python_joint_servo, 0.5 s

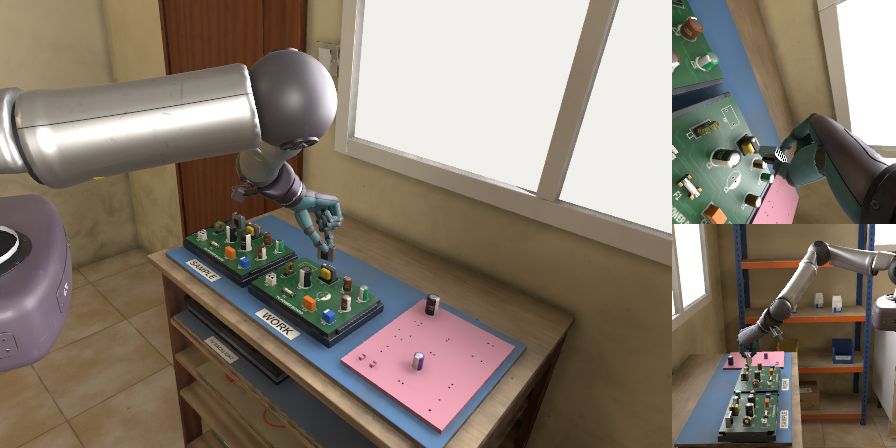R joints 13 80 60 96 43 -60 -118, 604 209 940, 29 -41 -87, 82 58 0, 2, tips 15 34 124, 16 58 125, 7 44 66, -10 42 59, -21 40 54. Torso joints 832. Camera 215 -527 1407, 43 78 -45, 89 -46 6
arm.servo_j([0.230, 1.402, 1.047, 1.678, 0.759, -1.050, -2.067])
arm.gripper.move(0.002)
arm.move_thumb(0.015, 0.034, 0.124)
arm.move_index(0.016, 0.058, 0.125)
arm.move_middle(0.007, 0.044, 0.066)
arm.move_ring(-0.010, 0.042, 0.059)
arm.move_little(-0.021, 0.040, 0.054)
torso.move(0.832)

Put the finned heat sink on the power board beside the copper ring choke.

arm.servo_j([-0.091, 1.542, 1.060, 1.367, 0.862, -1.290, -1.919])
arm.gripper.move(0.000)
arm.move_thumb(0.016, 0.039, 0.122)
arm.move_index(0.017, 0.053, 0.124)
torso.move(0.834)
